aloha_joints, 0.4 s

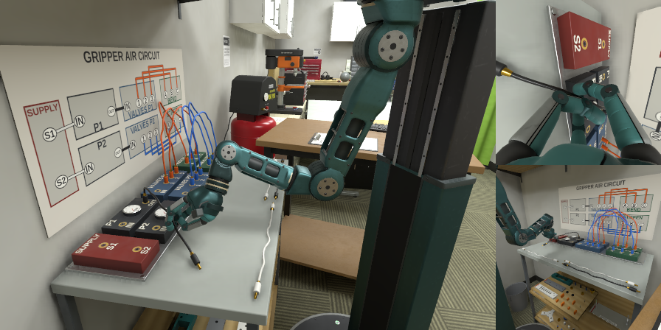R joints 19 11 102 29 -94 33, 575 -101 923, 77 -18 -61, 27 -78 57, 11, tips 0 29 105, -1 -1 144, -9 5 150. Torso joints 726. Base. Camera 588 579 1350, -29 -89 -36, -95 31 0
[0.327, 0.192, 1.784, 0.498, -1.638, 0.570, 0.07, 0.000, 0.029, 0.105, -0.001, -0.001, 0.144, -0.009, 0.005, 0.150, 0.726, 0.000, 0.000, 0.000]

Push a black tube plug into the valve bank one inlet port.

[0.327, 0.192, 1.786, 0.498, -1.640, 0.572, 0.14, 0.000, 0.029, 0.107, 0.012, 0.006, 0.152, -0.016, 0.010, 0.153, 0.726, 0.000, 0.000, 0.000]
